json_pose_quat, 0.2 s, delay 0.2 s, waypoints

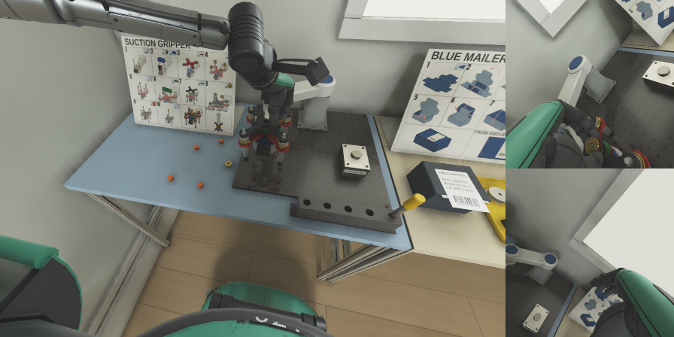R 478 -213 498, 0 0 -100, 100 0 0, 96, tips 15 -12 123, 21 106 124, 4 106 125, -13 107 122, -28 104 102. L 517 35 189, 0 1 -100, -94 35 1, 17, tips 16 -31 124, 24 -63 126, 6 -63 125, -10 -41 57, -21 -40 52. Base. Head 11 45. Camera 139 16 482, 59 14 -80, 19 -98 -3
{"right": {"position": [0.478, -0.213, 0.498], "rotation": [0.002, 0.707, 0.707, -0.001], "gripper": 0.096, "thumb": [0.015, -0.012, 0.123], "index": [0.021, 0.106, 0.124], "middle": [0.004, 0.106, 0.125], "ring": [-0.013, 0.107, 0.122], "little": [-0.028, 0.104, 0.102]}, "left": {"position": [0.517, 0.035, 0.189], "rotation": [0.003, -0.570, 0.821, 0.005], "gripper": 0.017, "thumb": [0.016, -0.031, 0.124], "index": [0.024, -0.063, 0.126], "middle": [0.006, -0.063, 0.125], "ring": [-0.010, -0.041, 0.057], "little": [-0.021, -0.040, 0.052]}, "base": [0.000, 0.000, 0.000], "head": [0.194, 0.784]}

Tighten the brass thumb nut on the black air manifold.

{"right": {"rotation": [0.000, 0.707, 0.707, 0.000]}, "left": {"position": [0.518, 0.036, 0.189], "rotation": [0.001, -0.266, 0.964, 0.000], "gripper": 0.003, "thumb": [0.015, -0.046, 0.119], "index": [0.022, -0.053, 0.122], "middle": [0.006, -0.056, 0.122], "little": [-0.021, -0.041, 0.051]}, "base": [0.000, 0.000, 0.001]}
